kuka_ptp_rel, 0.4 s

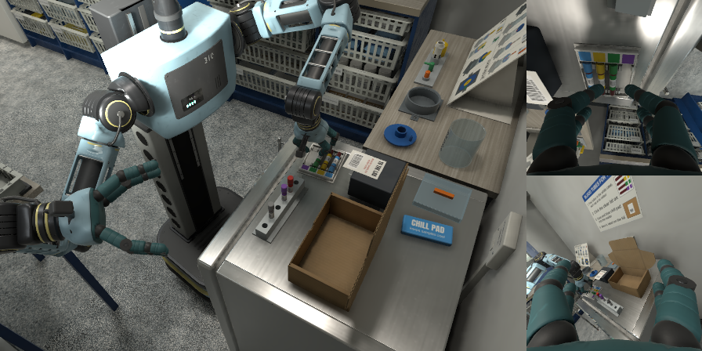R joints 21 48 41 106 -67 90 -94, 430 -372 363, 61 79 -12, 69 -59 -42, 112, tips 19 -66 131, 19 66 131, -19 66 131, -19 -66 131. L joints 112 25 -113 108 -77 93 -87, 402 131 82, -4 36 -93, -96 -27 -7, 26, tips 19 21 131, 19 -21 131, -19 -42 131, -19 42 131. Torso joints 647. Base. Camera 807 -517 855, -44 47 -76, 76 64 -5

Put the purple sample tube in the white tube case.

R: PTP_REL {A1 0.00, A2 0.00, A3 0.02, A4 -0.06, A5 0.01, A6 0.03, A7 -0.05}
L: PTP_REL {A1 -2.18, A2 9.02, A3 6.42, A4 8.26, A5 -4.46, A6 -16.74, A7 5.93}
L: GRIP(26.5)
